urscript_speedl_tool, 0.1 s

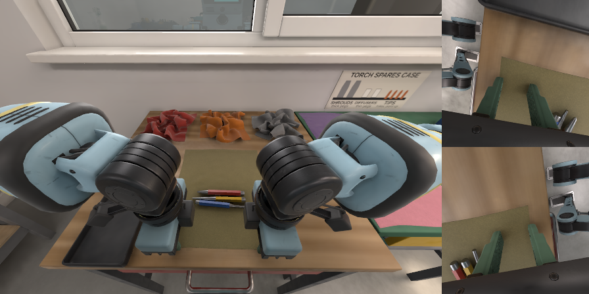R 85 353 113, -1 100 0, -1 0 -100, 37. L -92 353 118, 0 100 0, 1 0 100, 36. Base. Head 0 42. Camera 1146, 0 67 74, 100 0 0

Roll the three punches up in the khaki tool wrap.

speedl(in_tool([-0.001, -0.011, 0.001, 0.00, 0.00, 0.00]), a=5) # right
rq_move(187) # right
speedl(in_tool([0.000, 0.010, 0.004, 0.00, 0.00, 0.00]), a=5) # left
rq_move(180) # left
set_base([0.000, 0.000, 0.00])
set_head([0.00, 0.00])
